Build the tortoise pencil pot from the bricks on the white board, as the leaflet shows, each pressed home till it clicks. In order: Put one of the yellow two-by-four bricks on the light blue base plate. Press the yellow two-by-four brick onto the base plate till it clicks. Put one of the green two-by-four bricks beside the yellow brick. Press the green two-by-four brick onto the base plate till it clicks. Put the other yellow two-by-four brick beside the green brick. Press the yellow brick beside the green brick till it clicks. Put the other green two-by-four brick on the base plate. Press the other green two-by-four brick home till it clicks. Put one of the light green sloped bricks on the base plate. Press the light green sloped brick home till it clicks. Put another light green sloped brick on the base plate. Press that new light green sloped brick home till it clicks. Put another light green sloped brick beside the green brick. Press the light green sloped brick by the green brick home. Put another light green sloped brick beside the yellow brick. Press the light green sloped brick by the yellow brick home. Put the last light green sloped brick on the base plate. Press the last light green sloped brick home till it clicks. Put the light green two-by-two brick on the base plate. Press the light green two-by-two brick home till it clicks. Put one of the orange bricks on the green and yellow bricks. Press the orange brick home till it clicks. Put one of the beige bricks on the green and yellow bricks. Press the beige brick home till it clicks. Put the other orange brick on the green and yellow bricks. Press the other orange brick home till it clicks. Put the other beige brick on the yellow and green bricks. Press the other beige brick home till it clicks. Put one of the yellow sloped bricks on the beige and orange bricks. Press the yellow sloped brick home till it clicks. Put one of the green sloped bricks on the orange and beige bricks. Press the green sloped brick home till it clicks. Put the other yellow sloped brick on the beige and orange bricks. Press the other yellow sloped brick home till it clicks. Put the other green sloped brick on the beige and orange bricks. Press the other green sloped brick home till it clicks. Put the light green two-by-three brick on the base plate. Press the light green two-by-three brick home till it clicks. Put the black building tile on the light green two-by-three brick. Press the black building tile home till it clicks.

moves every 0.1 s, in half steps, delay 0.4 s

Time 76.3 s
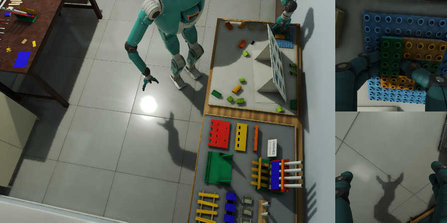C565 R413990538499600500584501554126t500425646i512574647m488574647e399859546 L665873565496600502598504480029t500522644i512476647m488476646e631787623

L483462507500500502500t500511501
L478476513499500506500
L473490520499500508500
L469498523499500508500t500499500
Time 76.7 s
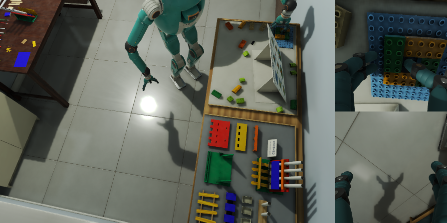C565 R413990538499600500584501554126t500425646i512574647m488574647e399859546 L664869565496600502598504480051t500534645i512466647m488466647e631786625

L476504518499500506500
L485508510
L494512503500500502500
L500516500
